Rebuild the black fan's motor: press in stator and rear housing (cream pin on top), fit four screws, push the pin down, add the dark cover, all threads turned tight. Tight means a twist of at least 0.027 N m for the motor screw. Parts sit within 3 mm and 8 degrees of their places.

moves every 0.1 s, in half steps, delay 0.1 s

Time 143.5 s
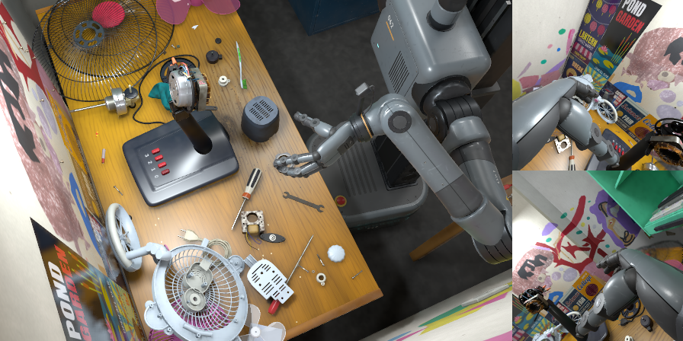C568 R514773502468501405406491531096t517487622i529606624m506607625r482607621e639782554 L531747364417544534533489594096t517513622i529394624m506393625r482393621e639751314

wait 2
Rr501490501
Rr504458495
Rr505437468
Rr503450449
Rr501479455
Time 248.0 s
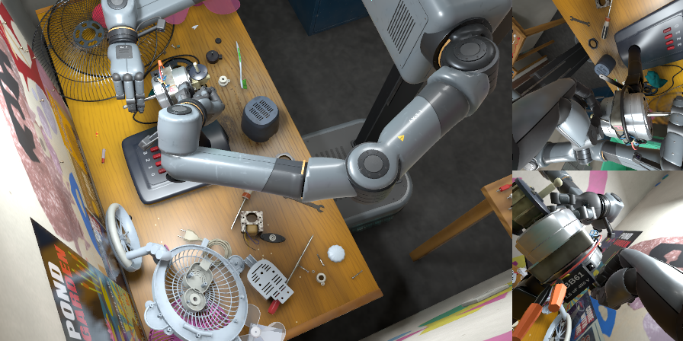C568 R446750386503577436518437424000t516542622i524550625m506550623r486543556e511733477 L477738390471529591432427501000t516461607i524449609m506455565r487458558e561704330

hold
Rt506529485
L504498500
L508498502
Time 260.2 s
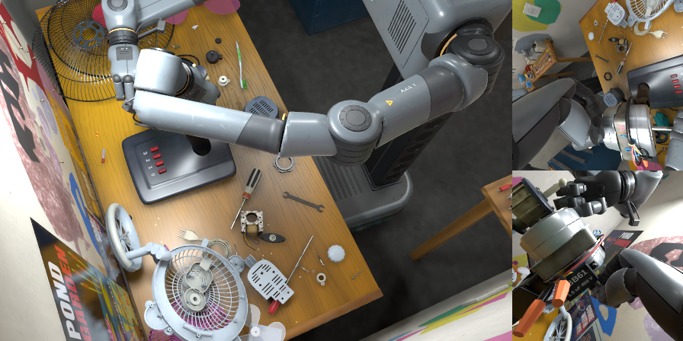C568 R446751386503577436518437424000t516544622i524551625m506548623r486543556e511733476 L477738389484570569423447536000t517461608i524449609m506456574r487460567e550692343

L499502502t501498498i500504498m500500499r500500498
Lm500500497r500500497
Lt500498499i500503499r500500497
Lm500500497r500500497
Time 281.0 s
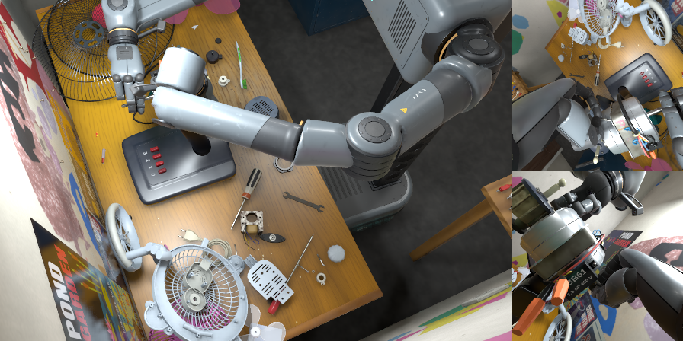C568 R446751386503577436518437424000t516544622i524551625m506548623r486543556e511733476 L477740387483567572453430554000t517462607i524450609m506455565r487458558e555688336

L499492506503476476500
L499492506504476474500
L498492508507476474500
L498494508505478477500
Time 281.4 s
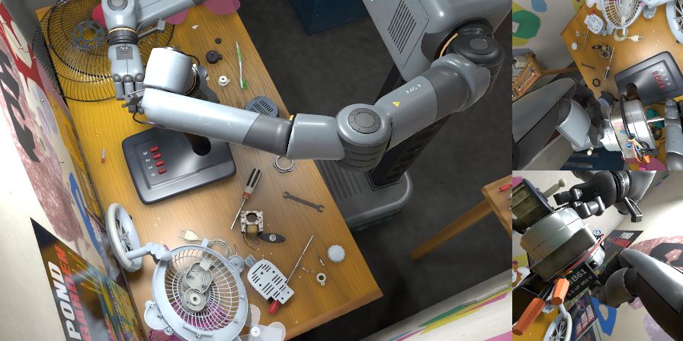C568 R446751386503577436518437424000t516544622i524551625m506548623r486543556e511733476 L477739388483568571433439543000t517462607i524450609m506455565r487458558e551690341

L497496505503484483500
L498496503501492491500
L500498500500496496500t502498499i500504497
hold
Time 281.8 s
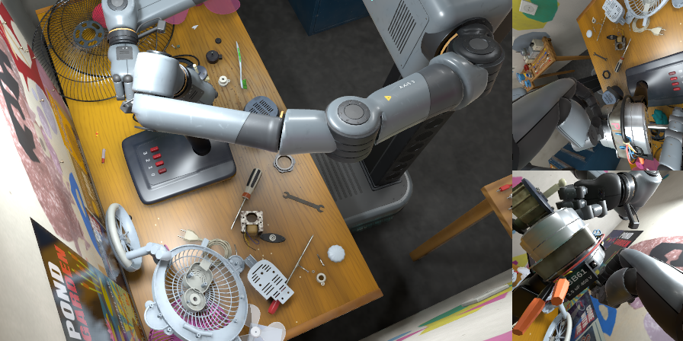C568 R446751386503577436518437424000t516544622i524551625m506548623r486543556e511733476 L476738389483569570423447534000t517462607i524450609m506455565r487458558e549691344

hold
L497500501t502498500
L493500500i500503498m500501501r500500501
L491502499t501499500i500502498m500501502r500500502
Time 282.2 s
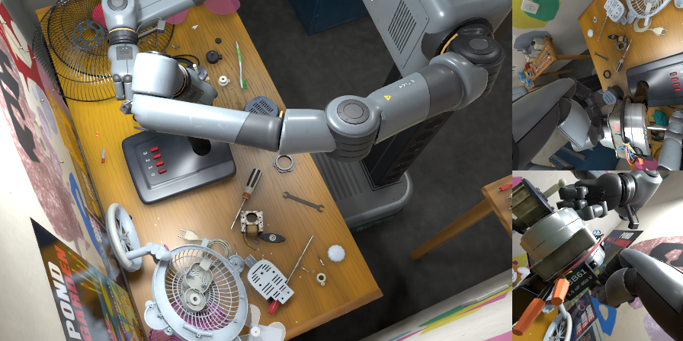C568 R446751386503577436518437424000t516544622i524551625m506548623r486543556e511733476 L476738389483569570422447534000t517462607i524450609m506455565r487458558e549691345

L490502497i500502499m500501503r500501502
L493500496i500501499m500500503r500501503
L497500498t501500500m500500503
Lr500500502
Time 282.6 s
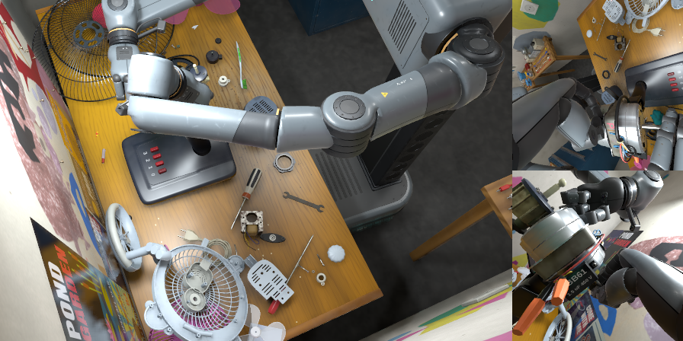C568 R446751386503577436518437424000t516544622i524551625m506548623r486543556e511733476 L474739388483569570422447534000t517462607i524450609m506456569r487459561e548691347

Lm500500502r500500502
L500500500
hold
hold
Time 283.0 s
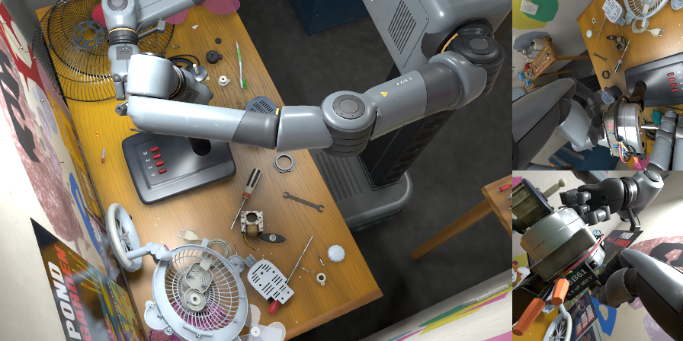C568 R446751386503577436518437424000t516544622i524551625m506548623r486543556e511733476 L474739388483569570422447534000t517462607i524450609m506456571r487459563e548691347

Lt501500500i500501500
Lt500501500i500499500
Lt500502500i500498500
Lt500502500i500497500
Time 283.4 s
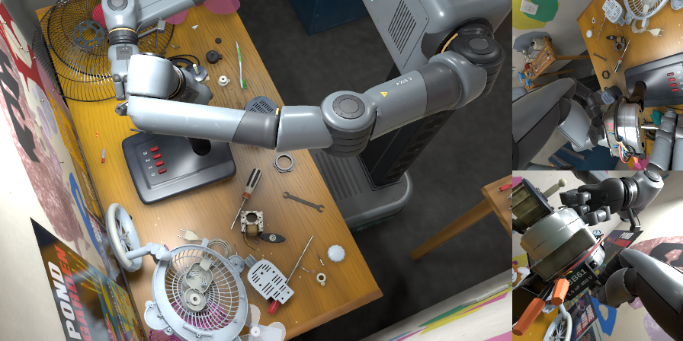C568 R446751386503577436518437424000t516544622i524551625m506548623r486543556e511733476 L474739388483569570422447534000t517463607i524449609m506456571r487459563e548691347

Lt500503500i500497500
Lt500506500i501491500m500500501r500500501
Lm500500503r500501502
Lr500501503
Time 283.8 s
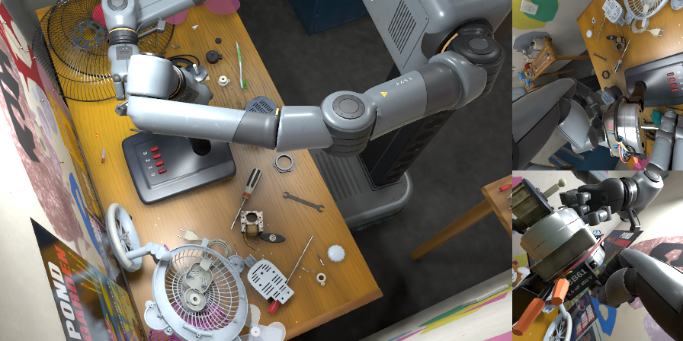C568 R446751386503577436518437424000t516544622i524551625m506548623r486543556e511733476 L474739388483569570422447534002t517468607i525443609m506456572r487459564e548691347

Lt500502501m500500502
hold
L500498500
L499496497
L501494494t501501500
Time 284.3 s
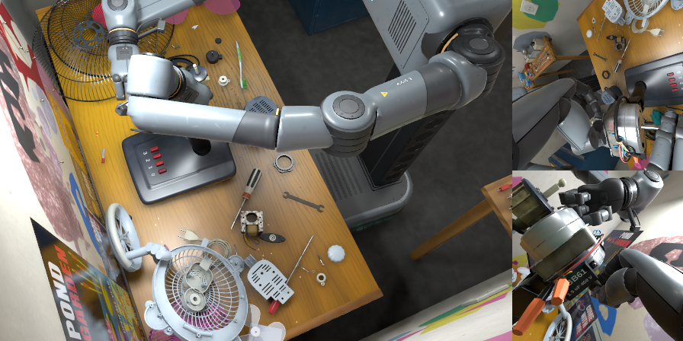C568 R446751386503577436518437424000t516544622i524551625m506548623r486543556e511733476 L474739388483569570422447534006t517470608i525439609m506456574r487460567e548691347

L502492492
L502490492
L502490492t500499500
L503494495t500497500
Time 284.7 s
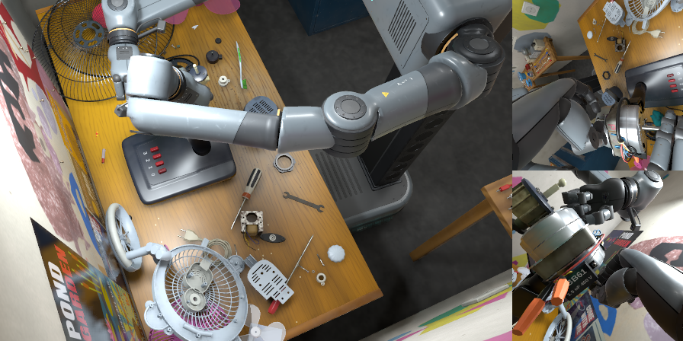C568 R446751386503577436518437424000t516544622i524551625m506548623r486543556e511733476 L474737386483569570422447534006t518471608i525439609m506456574r487460567e548690346

hold
L500500500
hold
L502500501t500499500i500503500
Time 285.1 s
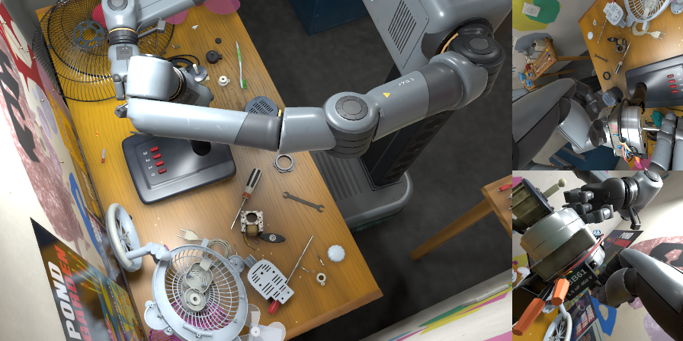C568 R446751386503577436518437424000t516544622i524551625m506548623r486543556e511733476 L474736386483569570422447534004t518468608i525439609m506456574r487460567e548690346

L510496499499502502500t499496500i499505500
L518492497
L522492502499504502500t500496500i500505500
L522496506499504502500t500497500i499505500
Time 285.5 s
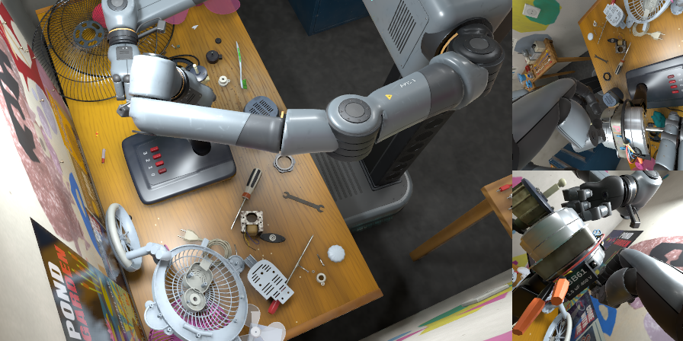C568 R446751386503577436518437424000t516544622i524551625m506548623r486543556e511733476 L477735385483569570423446535000t517464608i525444609m506456574r487460567e551689342

L513502510t500497500i499505500
L503508511t500496500
L495510511t500496500
L494510510t500499499i500502499
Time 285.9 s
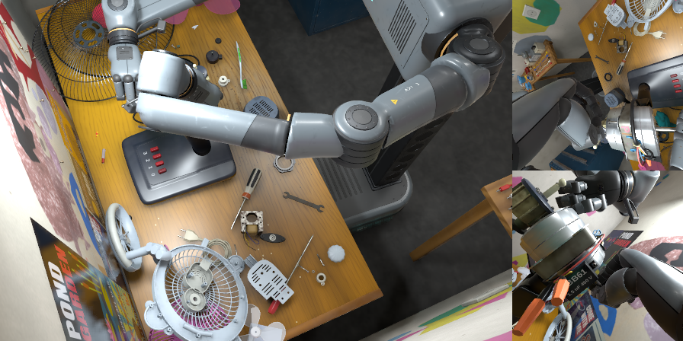C568 R446751386503577436518437424000t516544622i524551625m506548623r486543556e511733476 L479736387484570570424446536000t517461608i524449609m506456574r487460567e551690342

L495510509t501498498i500503498m500500499r500500499
L495508504m500500497r500500497
L496506502
L499502502m500500497r500500497
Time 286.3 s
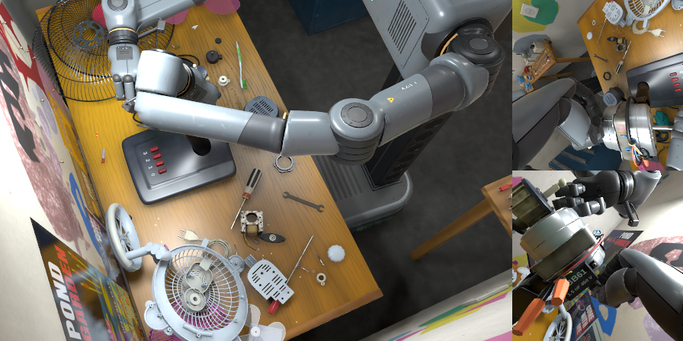C568 R446751386503577436518437424000t516544622i524551625m506548623r486543556e511733476 L478738389484570570424446536000t517460607i524449609m506456572r487460565e550691343

Lm500500497r500499498
Lr500499498
hold
L497500501
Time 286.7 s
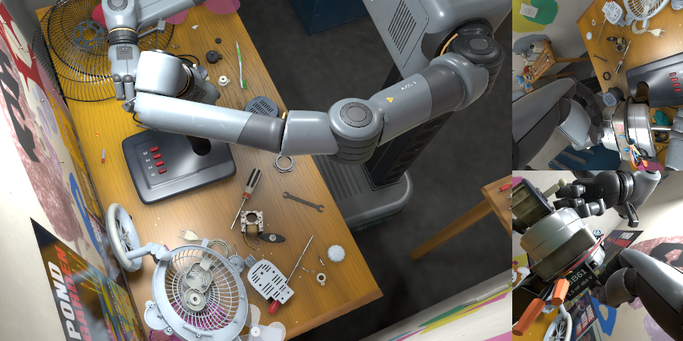C568 R446751386503577436518437424000t516544622i524551625m506548623r486543556e511733476 L478738389484570570424446536000t517460607i524449609m506456569r487459562e550691343

L496500500
L494500499
L494500499
L495500501
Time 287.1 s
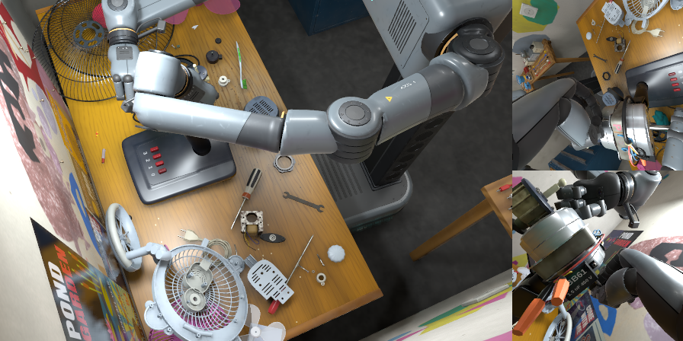C568 R446751386503577436518437424000t516544622i524551625m506548623r486543556e511733476 L476739389484569570424446536000t517460607i524449609m506456569r487459561e549691344

L495500501
L495500501t501499500
L496498502t501496498i499506497
L497498505t502493497i500508495m500500498r500499498
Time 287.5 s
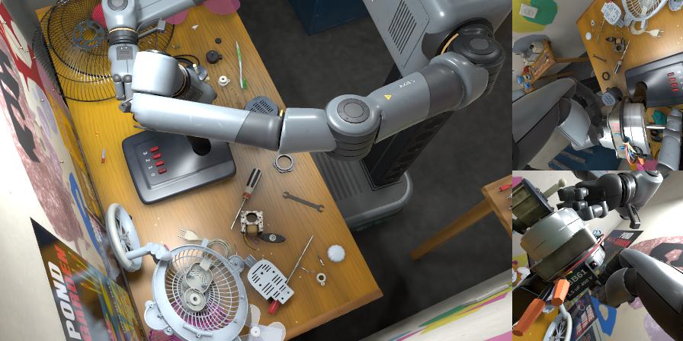C568 R446751386503577436518437424000t516544622i524551625m506548623r486543556e511733476 L476738389484570570424446536000t517460607i524449609m506456569r487459561e549691345

L497498505m500500497r500500497
L497498505m500500497r500500497
L497498505m500500497r500499498
L497498505m500499498r500499498
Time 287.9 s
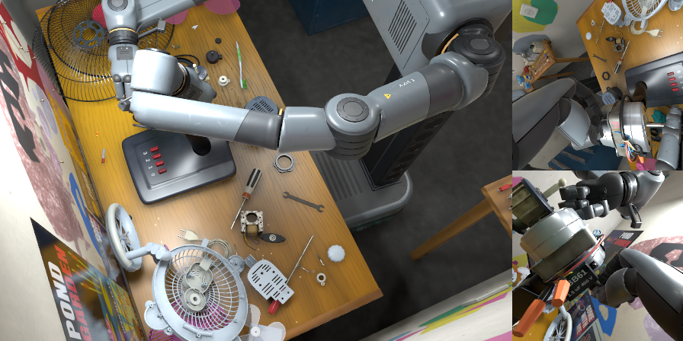C568 R446751386503577436518437424000t516544622i524551625m506548623r486543556e511733476 L475738389484569570424446536000t517459606i524450609m506456566r487459558e549691346

Lm500499498
Lr500499499
L499498502
L499498502
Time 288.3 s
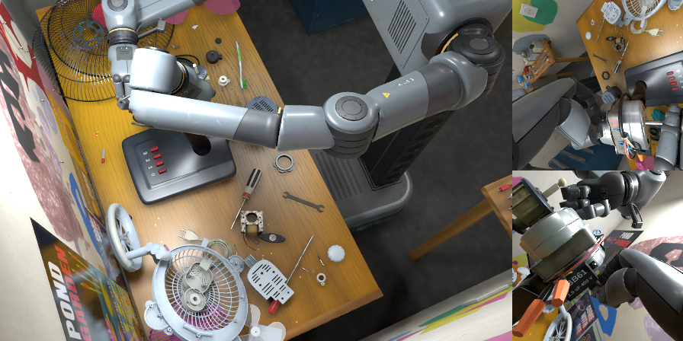C568 R446751386503577436518437424000t516544622i524551625m506548623r486543556e511733476 L475738389484569570424446536000t517459606i524450609m506455564r486457557e548691346

hold
Lt502496499i500506497m500499499r500500499
L497500501t501501500i500502499m500500499
L497502498m500501502r500501502
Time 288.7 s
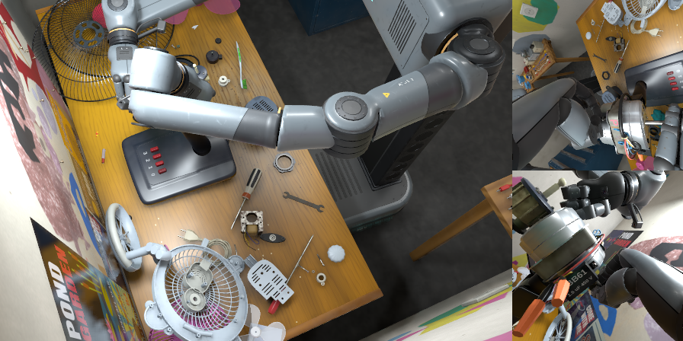C568 R446751386503577436518437424000t516544622i524551625m506548623r486543556e511733476 L475737389484569570424446536000t517459607i524450609m506455563r486457556e548691346

L495504497m500501504r500501503
L495504497m500501504r500501504
L497504498i500501499m500500503
Lr500501502
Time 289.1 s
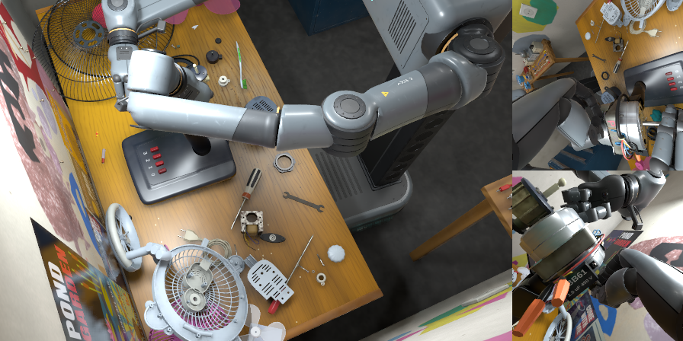C568 R446751386503577436518437424000t516544622i524551625m506548623r486543556e511733476 L474738389484569570424446536000t517461607i524450609m506456567r487458560e548691347

Lm500500501
Lm500500501
hold
hold
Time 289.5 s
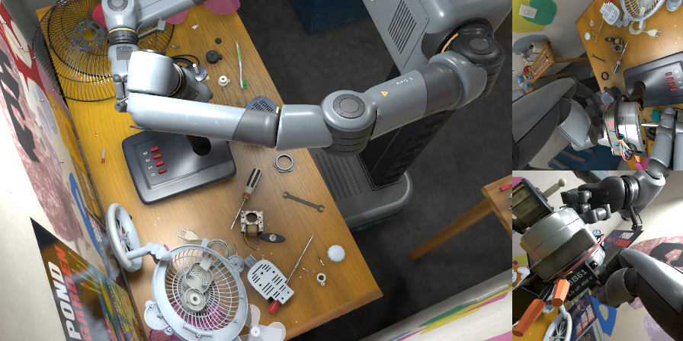C568 R446751386503577436518437424000t516544622i524551625m506548623r486543556e511733476 L474738389484569570424446536000t517461607i524450609m506456568r487459561e548691347

L505490491t500499500i500500499m500500501r500500501
L510478483t500503500i500496500m500500503r500500503
L512474477505494496500t500507501i501491501m500500505r500501505
L507476476514484488500t500507501i501491501m500500505r500501505
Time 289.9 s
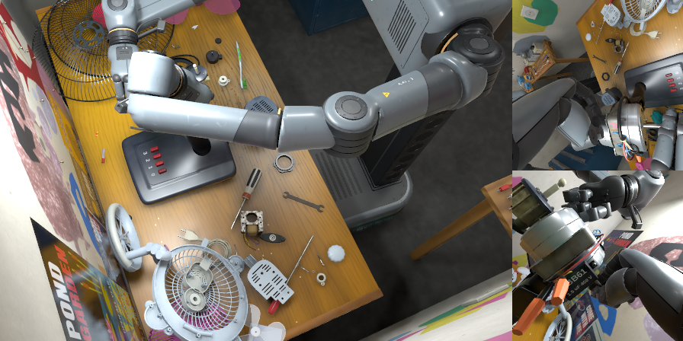C568 R446751386503577436518437424000t516544622i524551625m506548623r486543556e511733476 L475735386484569570424446536000t517462607i524447609m506456571r487459563e549690344

L503484483528470477500
L501492491538458469500r500500501
L499498497541452467500t501500500
L499498497542452465500e517542475
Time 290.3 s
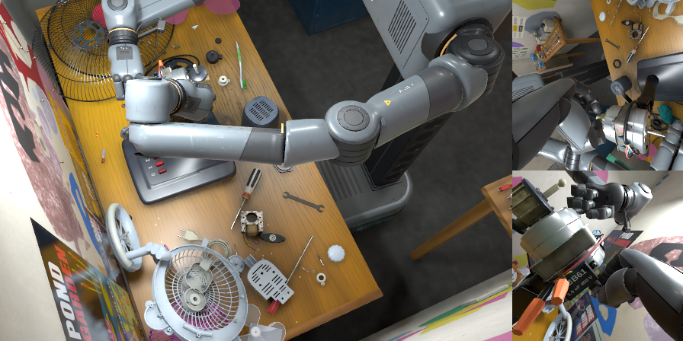C568 R446751386503577436518437424000t516544622i524551625m506548623r486543556e511733476 L475732383477557579410457504004t517468608i525439609m506456575r487460567e550697342

L501500498542452465500
L500500500542452465500
L500502500544452466500
L500502500544452466500
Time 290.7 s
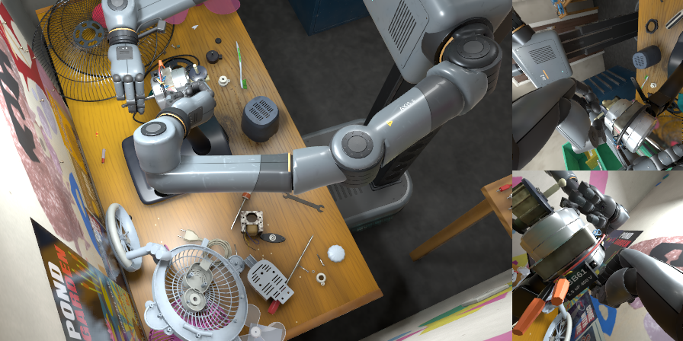C568 R446751386503577436518437424000t516544622i524551625m506548623r486543556e511733476 L475731384460541582409487461004t518468608i525439609m506456575r487460567e557707334

L500502500542452465500
L501502503541452467500
L501504503543452468500
L501504503543452468500
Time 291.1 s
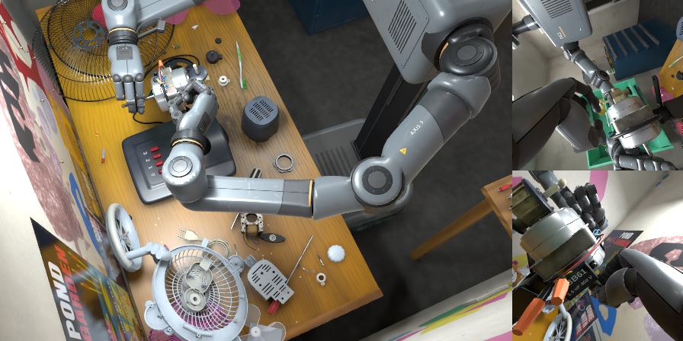C568 R446751386503577436518437424000t516544622i524551625m506548623r486543556e511733476 L474732384440530574430526433004t518468608i525439609m506456575r487460567e571719324

L501506503543452468500
L501506505543452468500
L500506507544452466500
L500506507542452465500
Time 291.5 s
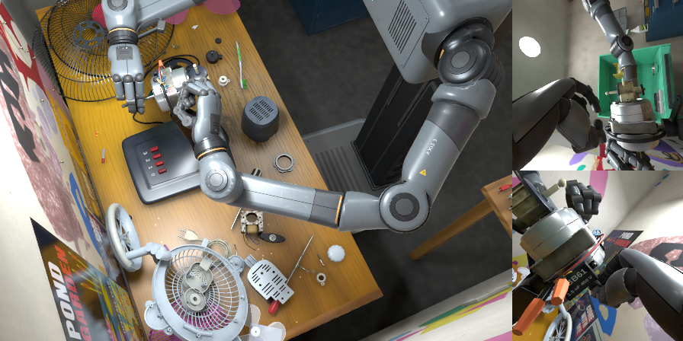C568 R446751386503577436518437424000t516544622i524551625m506548623r486543556e511733476 L473733384423527558468562428004t518468608i525439609m506456575r487460567e586730320

L499508509541450467500
L499508509541450467500
L500510512541452467500
L500510512539452470500
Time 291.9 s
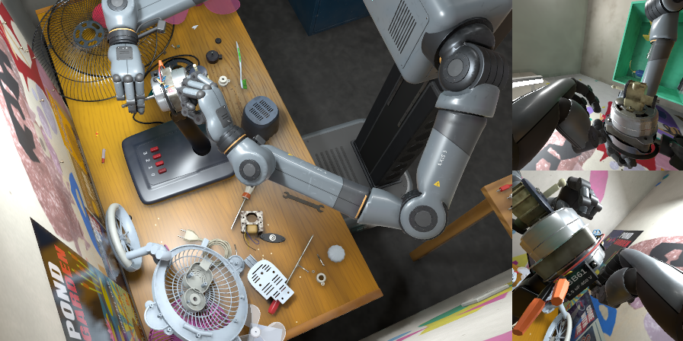C568 R446751386503577436518437424000t516544622i524551625m506548623r486543556e511733476 L472734384414535537511584447004t518468608i525439609m506456575r487460567e599749328

L500508507532460475500
L500506504523470481500
L499502502512484491500
L499500502504494498500
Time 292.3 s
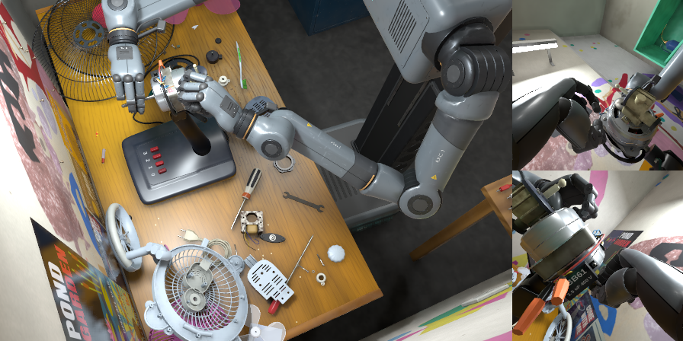C568 R446751386503577436518437424000t516544622i524551625m506548623r486543556e511733476 L473736385413544523538589473004t518468608i525439609m506456575r487460567e603765346

hold
hold
L487502506496498500500
L478504510491498499500
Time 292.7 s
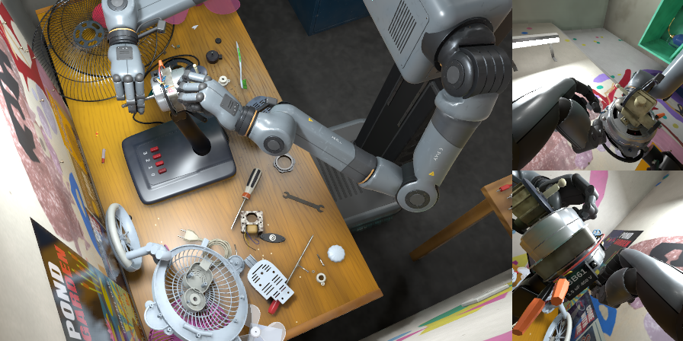C568 R446751386503577436518437424000t516544622i524551625m506548623r486543556e511733476 L472736385413544522538588473004t518468608i525439609m506456575r487460567e602765347

L483504508491498499500
hold
hold
hold
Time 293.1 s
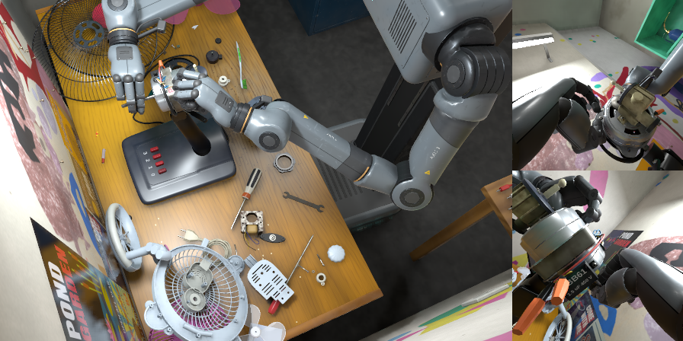C568 R446751386503577436518437424000t516544622i524551625m506548623r486543556e511733476 L470737386413546519539587470003t517467607i525439609m506456575r487460567e600765348

L496502502514496508500t500496501i500506500
L496506502524490515500
L496506502519490511500i500501499
L493506503
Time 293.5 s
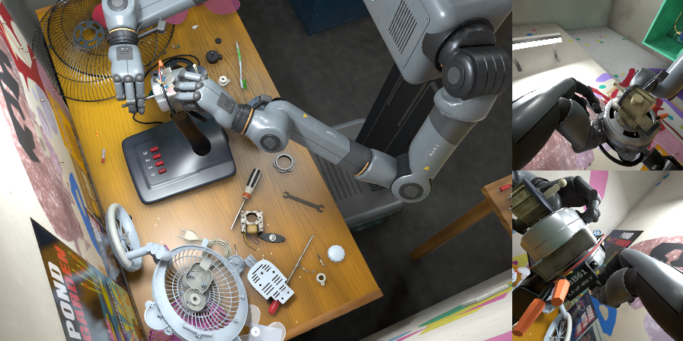C568 R446751386503577436518437424000t516544622i524551625m506548623r486543556e511733476 L470737386409538519534592481002t517466608i525441611m506456575r487460567e602771360

L492506502
Lt501497501
L493502503499500502500
L492502505497500501500i500502499
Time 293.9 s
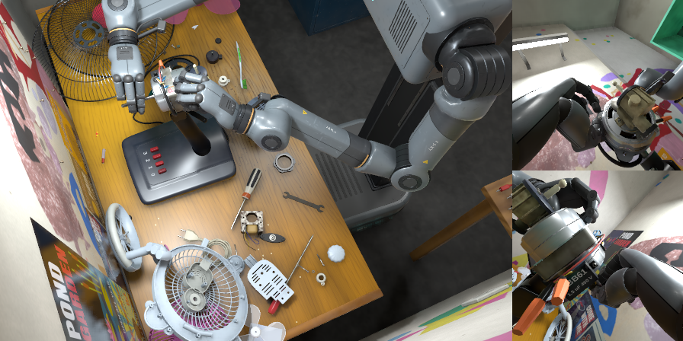C568 R446751386503577436518437424000t516544622i524551625m506548623r486543556e511733476 L470737386409537519534592482001t517465607i525439610m506456575r487460567e603771361

L492500505484502495500
L492500505468506490500
L491500504461506488500t500497500i500502499
L491500504460506485500t501499499i500504498
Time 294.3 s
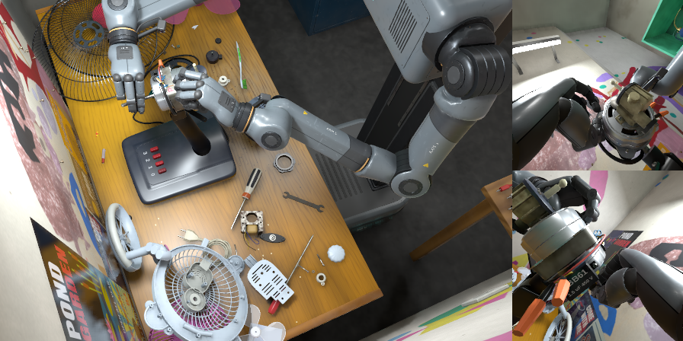C568 R446751386503577436518437424000t516544622i524551625m506548623r486543556e511733476 L470737386411543514537587468001t517465608i525438610m506456575r487460567e600766349

L491500506460508485500t501498498i500506497m500500498r500500498
L490498508459508487500t501497499
L493498508459506487500m500500497r500500497
L494498506463506487500t500497500
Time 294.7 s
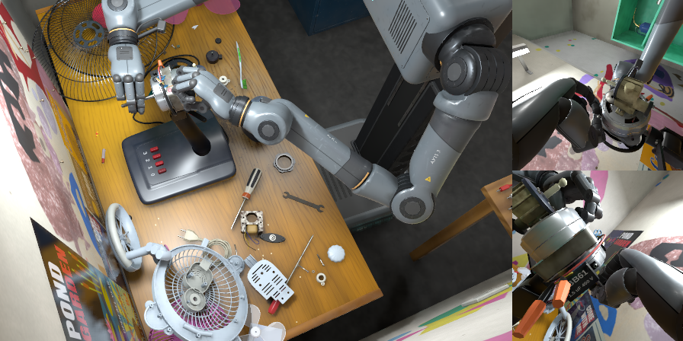C568 R446751386503577436518437424000t516544622i524551625m506548623r486543556e511733476 L469737387416554504542570442000t518465606i525443607m506456573r487460565e594751332

L493500503476504493500r500499499
L495502501490502497500
hold
hold
